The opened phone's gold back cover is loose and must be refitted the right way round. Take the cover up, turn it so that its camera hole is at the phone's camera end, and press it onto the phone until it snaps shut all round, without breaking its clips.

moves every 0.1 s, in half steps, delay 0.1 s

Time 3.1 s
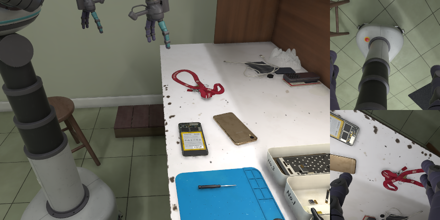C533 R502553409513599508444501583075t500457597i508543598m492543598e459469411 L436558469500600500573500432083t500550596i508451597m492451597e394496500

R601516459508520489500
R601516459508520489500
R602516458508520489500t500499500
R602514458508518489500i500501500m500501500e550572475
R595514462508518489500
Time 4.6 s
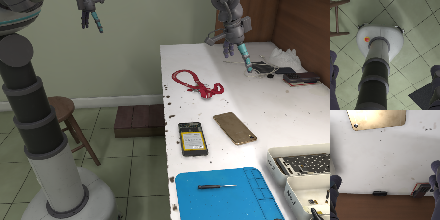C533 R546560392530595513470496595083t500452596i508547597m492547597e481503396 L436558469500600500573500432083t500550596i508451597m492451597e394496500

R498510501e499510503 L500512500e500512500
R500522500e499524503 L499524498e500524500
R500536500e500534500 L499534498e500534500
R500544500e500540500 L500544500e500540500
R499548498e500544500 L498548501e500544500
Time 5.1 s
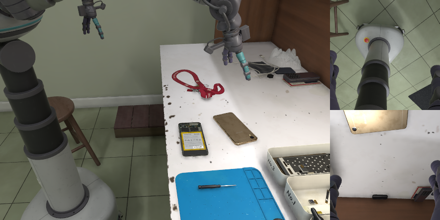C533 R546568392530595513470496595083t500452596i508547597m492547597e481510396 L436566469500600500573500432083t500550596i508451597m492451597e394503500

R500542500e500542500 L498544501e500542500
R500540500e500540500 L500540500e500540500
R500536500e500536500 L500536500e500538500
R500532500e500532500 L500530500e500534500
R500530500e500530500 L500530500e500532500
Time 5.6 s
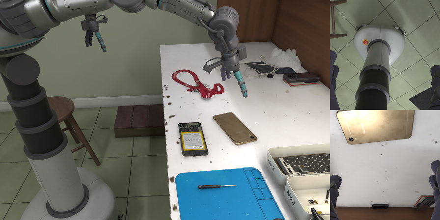C533 R546578392530595513470496595083t500452596i508547597m492547597e481520396 L436576469500600500573500432083t500550596i508451597m492451597e394514500

R499530498e500530500 L500530500e499530498
R500532500e498532501 L500532500e499532498
R498534501e498534501 L500534500e500534500
R498534501e498534501 L498534501e498536501
R500534500e500536500 L498536501e498538501
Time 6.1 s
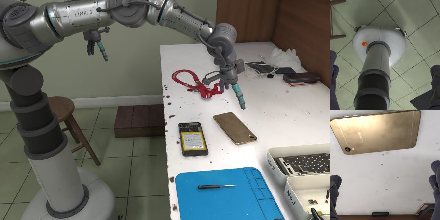C533 R546588392530595513470496595083t500452596i508547597m492547597e481529396 L436585469500600500573500432083t500550596i508451597m492451597e394523500

R500536500e500538500 L499536498e500538500
R500536500e500536500 L499536498e499536498
R500536500e500536500 L500536500e499536498
R500536500e500536500 L500536500e500538500
R499536498e500534500 L500536500e500536500
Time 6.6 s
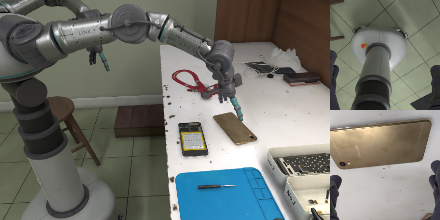C533 R546598392530595513470496595083t500452596i508547597m492547597e481540396 L436595469500600500573500432083t500550596i508451597m492451597e394533500

R499530498e498532501 L500530500e499532498
R500520500e498528501 L500522500e496528500
R500508500e498514501 Le496516500
hold
hold
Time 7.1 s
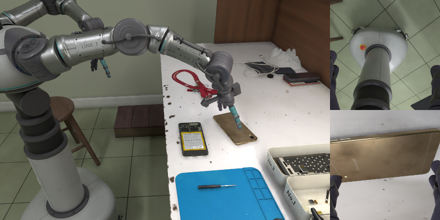C533 R546602392530595513470496595083t500452596i508547597m492547597e481545396 L436600469500600500573500432083t500550596i508451597m492451597e394539500

hold
hold
R496516502498498501500
R494528501497498504500
R496532500
R496530500499500503500
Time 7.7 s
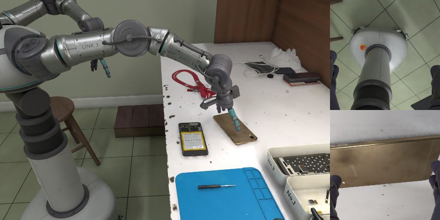C533 R545606392528595512470497595083t500452596i508547597m492547597e481548396 L436600469500600500573500432083t500550596i508451597m492451597e394539500

R495522503497498504500
R491514509498494505500
R478512519498484508500
R467510531493476513500
R460510540491470516500t500506503i500495502 L500500500
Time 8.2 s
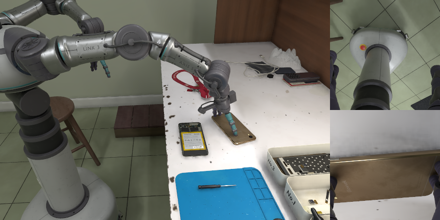C533 R542610395523597512462497593083t500447594i508551595m492547597e481547399 L436600469500600500573500432083t500550596i508451597m492451597e394539500

R456508544491468516500t500507503
R454508545488466516500t500508503i500492503
R452508546488466516500t500509504i500492503
R454508545487466514500t500510503i500491503
R458508541488470511500t500510503i500490503
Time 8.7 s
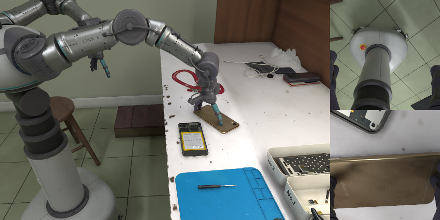C533 R530610406506600507437499578083t500448595i508551595m492548597e478540409 L436600469500600500573500432083t500550596i508451597m492451597e394539500

R471510530491478509500t500511503
R480510518494486506500i500490503m500498501
R489510508t500511504
Ri500490503m500497501
Rt500511503m500496501
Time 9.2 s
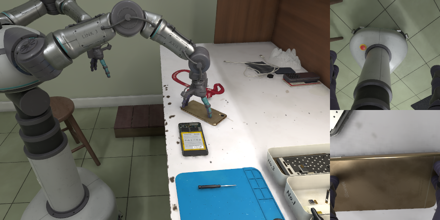C533 R524610412501600501427500568083t500450595i508549596m492549596e476538413 L436600469500600500573500432083t500550596i508451597m492451597e394539500

Rt500511503i500489503
Rm500496501
Rt500512504i500489504
R500502500i500488504m500495502
R500494500e498500508
R502486499500512500500t500511503
R503480501500530500500m500501500
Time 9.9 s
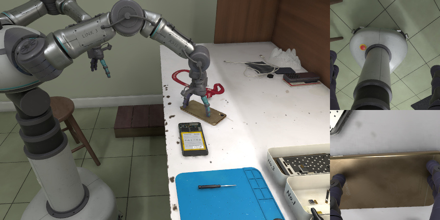C533 R524608412500600501429500570071t500460599i508540599m492544598e476538414 L436600469500600500573500432083t500550596i508451597m492451597e394539500

R505482502500554500500t500498499i500503499
R507490501500574500500t500492497i500508497
R508494502500584500500t500491497i500509497
R509494504501588502500t500493498
R508494502501588502500
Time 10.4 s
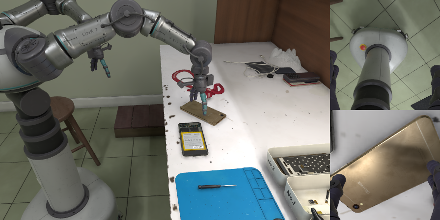C533 R526605413500600501487499599081t500454596i508546597m492546597e476539416 L436600469500600500573500432083t500550596i508451597m492451597e394539500

R508494502500588500500
R508496502500588500500e501518511
R508496502500584500500
R506496503500568500500
R505496502500548500500
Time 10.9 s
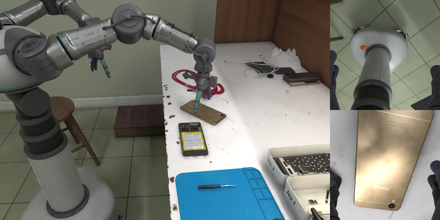C533 R529604413500600500559500581083t500452596i508547597m492546597e476543418 L436600469500600500573500432083t500550596i508451597m492451597e394539500

R502498499502524499500
R500500500502508499500
hold
hold
R502512495498502501500
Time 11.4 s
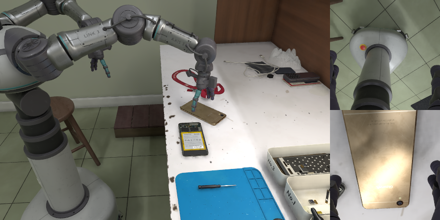C533 R529604414501600501568499574083t500452596i508547597m492546597e476543418 L436600469500600500573500432083t500550596i508451597m492451597e394539500

R502526492498506501500
R501532493
R501528497500502500500
R500520500
R500514500
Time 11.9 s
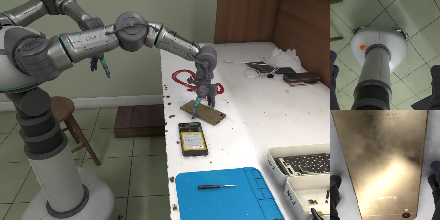C533 R529611412500600500570500571083t500452596i508547597m492546597e477548417 L436600469500600500573500432083t500550596i508451597m492451597e394539500

hold
hold
Rt500501500m500501500
R500506500500500500500
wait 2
R499502498t500504501i500498501m500499500
Rt500507501i500494501m500496500
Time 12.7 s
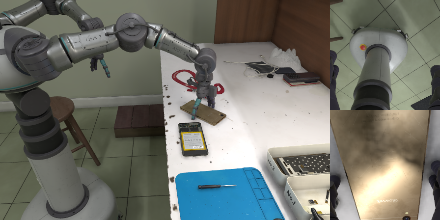C533 R529611412501600500570499571083t500452596i508547597m492547597e477548417 L436600469500600500573500432083t500550596i508451597m492451597e394539500

R500500500
Ri500495500m500495500
Rt500505500i500495500m500495500
Ri500495500m500495500
Rt500505500i500495500m500495500
Ri500494500m500495500
Rt500504500i500494500m500494500
Rt500504500i500494500m500494500
Rt500500501i500498501m500494501
Rt500504502i500495501m500496501
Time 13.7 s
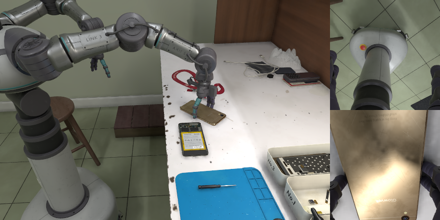C533 R530611412501600500570499572069t500458596i508538596m492538596e477548417 L436600469500600500573500432083t500550596i508451597m492451597e394539500

R497500499t500511502i500491501m500492501
R499496498t500518501i500487501m500488501
R498488496500494500500i500487501m500488501
R499480494500486500500t500517500i500486500m500487500
R501472488500468500500
R501470481500450500500e500482491
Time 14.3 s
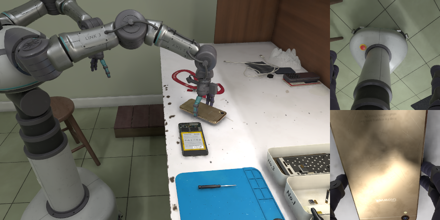C533 R529607411501600500561499579066t500460596i508537597m492537597e477545416 L436600469500600500573500432083t500550596i508451597m492451597e394539500

R499474478500436500500
R500478475500426500500
R501482472500422500500
R501486472500420500500
R501490472498420501500
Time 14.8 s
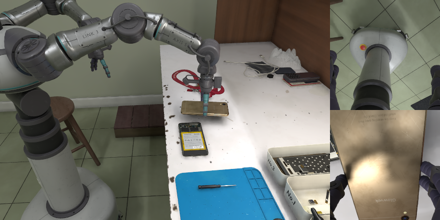C533 R530602404500600501498499600066t500459596i508537597m492537597e478540411 L436600469500600500573500432083t500550596i508451597m492451597e394539500

R501492472498422501500
R501494472500422500500e503494480
R500498470500422500500
R500502470500420500500
R501504472500420500500
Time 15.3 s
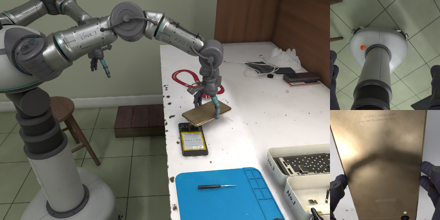C533 R530601396499600500431499573066t500459596i508537597m492537597e479538404 L436600469500600500573500432083t500550596i508451597m492451597e394539500

R501508472500422500500
R499512473500422500500e504502461
R497516474500426500500e503500439
R498516476500434500500e501508418
R502512483500450500500e499520423
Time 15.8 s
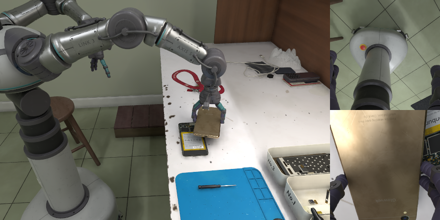C533 R530604390499600500401499512066t500459596i508537597m492537597e479539390 L436600469500600500573500432083t500550596i508451597m492451597e394539500

R502508487499466498500e500522445
R501502493497482499500e499512473
hold
hold
R500500500
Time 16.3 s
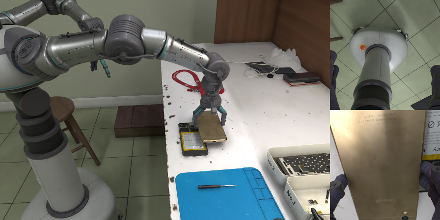C533 R530605388499600499400499496066t500459596i508537597m492537597e479542383 L436600469500600500573500432083t500550596i508451597m492451597e394539500

R499500498
R491502491501500502500
R481504481502500504500
R470504471500500504500e485490460
R463506465499500507500e482492455
R463510474499500507500
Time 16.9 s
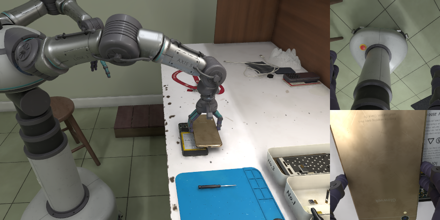C533 R524607382496600500400496496066t500459596i508537597m492537597e476540375 L436600469500600500573500432083t500550596i508451597m492451597e394539500

R468510488501500506500
R475510495
R483508498
R488504499498500501500
R491502500
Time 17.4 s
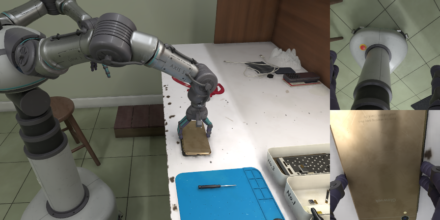C533 R518609380493600500400493496066t500459596i508537597m492537597e474538372 L436600469500600500573500432083t500550596i508451597m492451597e394539500

R493502499
R493502499501500497500
R496502500502500495500
R496502500501500493500
R497504499500500491500
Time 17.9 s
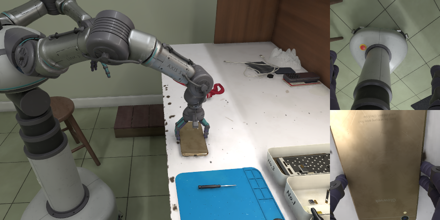C533 R517610380496600500400496496066t500459596i508537597m492537597e473537371 L436600469500600500573500432083t500550596i508451597m492451597e394539500

R500504500501500493500
R500502500500500496500
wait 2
Rt500513501i500490501m500490501
R500502500t500505501i500496501m500496501
Rt500499500i500501500m500501500
R499500498
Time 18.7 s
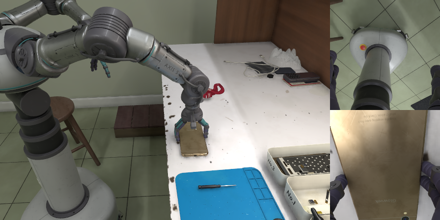C533 R517610380500600500400500496068t500458596i508538597m492538597e472536370 L436600469500600500573500432083t500550596i508451597m492451597e394539500

R499498498t500499500i500501500m500501500
R500494500
R502488499t500498500i500502500m500502500
R504484500t500495500i500506500m500506500
Rt500496500m500506500
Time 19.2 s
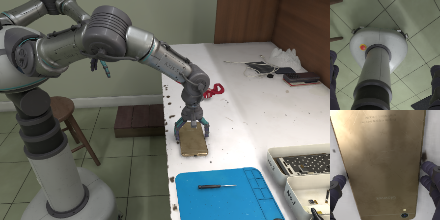C533 R517608380500600500400500496074t500455596i508540597m492540597e472535370 L436600469500600500573500432083t500550596i508451597m492451597e394539500

R500496500t500499500
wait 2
R500500500t500504500i500498500m500498500
R500502500t500508500i500494500m500494500
Rt500510500i500491500m500491500
R500502500t500511500i500489500m500489500
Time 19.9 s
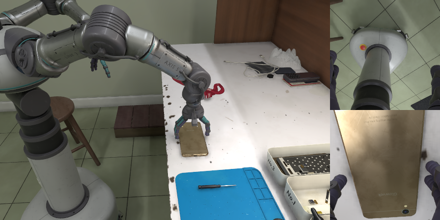C533 R517608380500600500400500496068t500461596i508540597m492540597e472535370 L436600469500600500573500432083t500550596i508451597m492451597e394539500

Ri500489500m500489500
R500502500t500506500i500495500m500495500
Rt500504500i500495500m500495500
R500502500t500498501i500496500m500496500
R500504500t500504501i500491500m500491500
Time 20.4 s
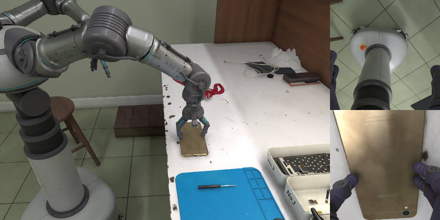C533 R517609380500600500400500496050t500469596i508531597m492531597e472535371 L436600469500600500573500432083t500550596i508451597m492451597e394539500

R500506500t500511500i500486499m500486499
R500510500t500513499
R500514500t500513498
R497516499i500498500m500498500
R497520499t500506500i500502501m500503501
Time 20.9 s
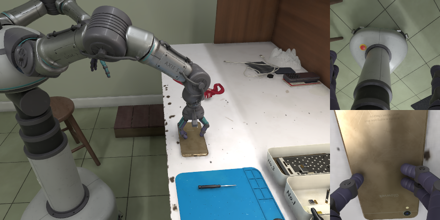C533 R518609380501600500400501496031t500476595i508519595m492518595e472535371 L436600469500600500573500432083t500550596i508451597m492451597e394539500

Rt500501500i500505501m500505501
R496522497t500499501i500506502m500506502
R496524497t500498501i500507502m500507502
Rt500497501
Ri500508502m500508502
Rt500496501
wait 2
R496512497t500494501i500510502m500510502
R496502497t500487503i500517503m500517503
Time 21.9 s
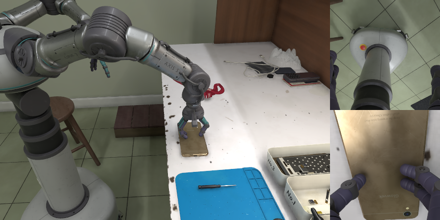C533 R518609380501600500400501496032t500476595i508519595m492519595e472535371 L436600469500600500573500432083t500550596i508451597m492451597e394539500

R497498499499500503500t500481502i500523502m500523502
R497496499t500482501i500523501m500523501
Rt500487499i500520498m500520498
R500498500i500510499m500510499
Ri500503499m500503499
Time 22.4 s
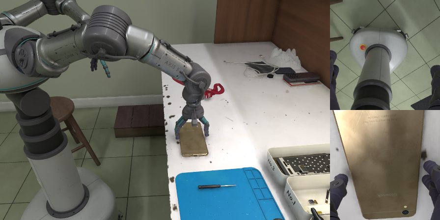C533 R517608380499600500400499496079t500455597i508545597m492545597e472535371 L436600469500600500573500432083t500550596i508451597m492451597e394539500

hold
R500500500m500499500
hold
R497502499
R497504499
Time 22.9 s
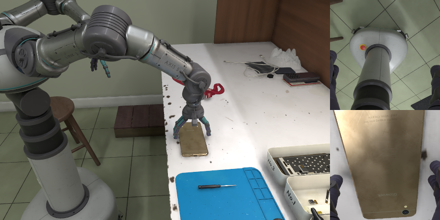C533 R517608380499600500400499496082t500453596i508546596m492546596e472535371 L436600469500600500573500432083t500550596i508451597m492451597e394539500

R498506501
R500510500
R500508500
hold
hold
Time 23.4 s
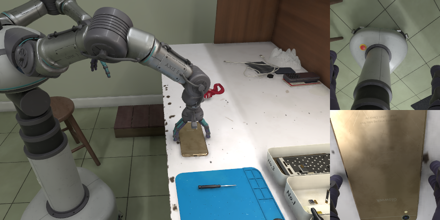C533 R517610380499600500400499496082t500453596i508546596m492547596e473536371 L436600469500600500573500432083t500550596i508451597m492451597e394539500

R500502500t500502500i500497500m500498500
R500506500t500505500i500494500m500494500
hold
Rt500505500i500494500m500495500
Rt500505500i500494500m500494500
Ri500494500m500494500
Rt500505500i500497500m500494500
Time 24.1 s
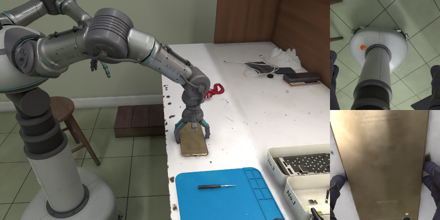C533 R517611380499600500400499496072t500457595i508539596m492540596e473536371 L436600469500600500573500432083t500550596i508451597m492451597e394539500

R499502498t500505501i500499501m500493501
Rt500500501
Rt500507502i500493501
Rt500514502i500487501m500489501
Rt500521500i500483500m500485500
R500502500m500485500
R500500500t500521500i500483500m500484500
R500494500t500520500
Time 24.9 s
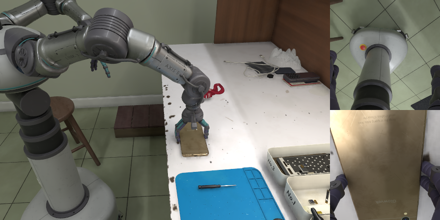C533 R517611380499600500400499496066t500460596i508537597m492537597e473536371 L436600469500600500573500432083t500550596i508451597m492451597e394539500

R502490499
R507488501
R514490501
R516494500
R516496500
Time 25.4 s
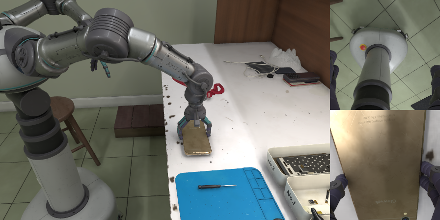C533 R520609380499600500400499496066t500459596i508536597m492536597e473537371 L436600469500600500573500432083t500550596i508451597m492451597e394539500

R510496501
hold
R500498500
hold
R497500499
R491502500
R486504499
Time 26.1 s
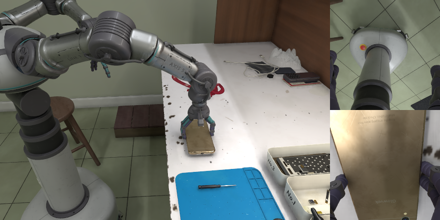C533 R521609380499600500400499496066t500459596i508536597m492536597e474537372 L436600469500600500573500432083t500550596i508451597m492451597e394539500

R483506498
R482506501
R488506499
R496504500500498500500
R500502500
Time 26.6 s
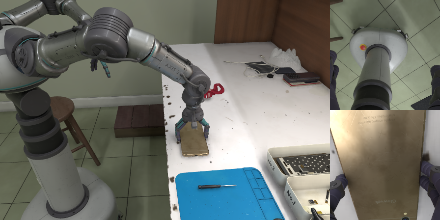C533 R517611380499600500400499496066t500459596i508536597m492536597e473536371 L436600469500600500573500432083t500550596i508451597m492451597e394539500

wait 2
R500502500t500510501i500492500m500492500
R500504500t500499500i500500501m500500501
Ri500501500m500501500
R500502500
Rt500500501i500501500m500501500
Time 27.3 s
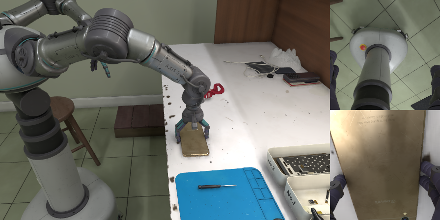C533 R517611380499600500400499495069t500457596i508538597m492538597e473536371 L436600469500600500573500432083t500550596i508451597m492451597e394539500

R497500499t500499500i500502500m500501500
R497492499t500496500i500506500m500506500
R500482500t500493499i500510500m500509500
R498464501t500493500i500510500m500510500
R494446501t500496500
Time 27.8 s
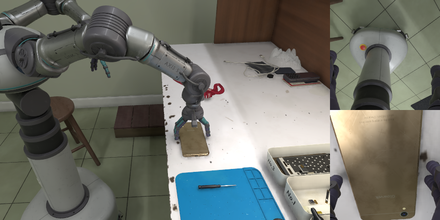C533 R517607380499600500400499495083t500450596i508547597m492546597e472534371 L436600469500600500573500432083t500550596i508451597m492451597e394539500

R481432503i500502500
R471422505t500501500
R462418505e455422527
R463428507e460426544
R479458507e476458531
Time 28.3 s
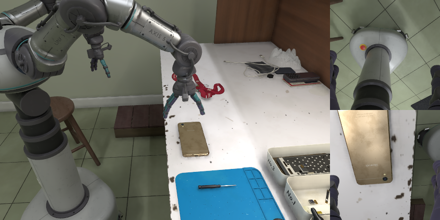C533 R509587381499600500400499495083t500450596i508549597m492549597e462517375 L436600469500600500573500432083t500550596i508451597m492451597e394539500

hold
R499500498
hold
hold
hold
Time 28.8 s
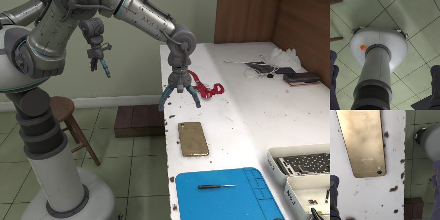C533 R509586382499600500400499495083t500450596i508549597m492549597e461515376 L436600469500600500573500432083t500550596i508451597m492451597e394539500

hold
hold
hold
hold
hold
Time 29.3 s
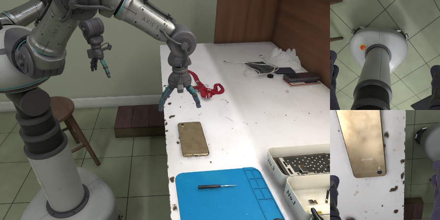C533 R509586382499600500400499495083t500450596i508549597m492549597e461515376 L436600469500600500573500432083t500550596i508451597m492451597e394539500

done
